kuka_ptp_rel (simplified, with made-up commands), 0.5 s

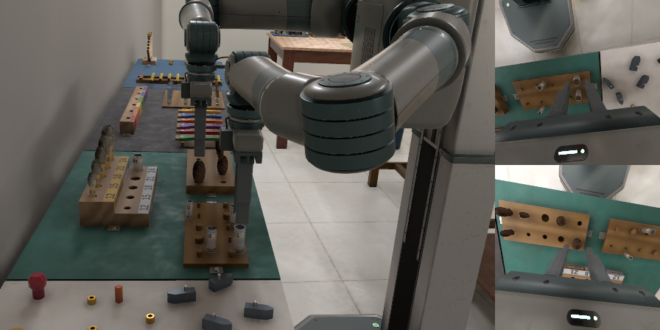R joints 88 26 -96 120 -95 85 -86, 481 -60 110, 0 0 -100, -1 100 0, 44. L joints 77 59 -88 140 -101 90 -98, 403 262 96, 0 0 -100, -1 100 0, 36. Torso joints 674. Base. Camera 489 1169 522, -10 -93 -34, -100 8 5

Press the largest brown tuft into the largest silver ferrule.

R: PTP_REL {A1 -0.06, A2 0.29, A3 -0.07, A4 0.13, A5 -0.11, A6 -0.06, A7 -0.14}
L: PTP_REL {A1 0.00, A2 -0.43, A3 0.01, A4 -0.11, A5 0.00, A6 0.08, A7 0.31}
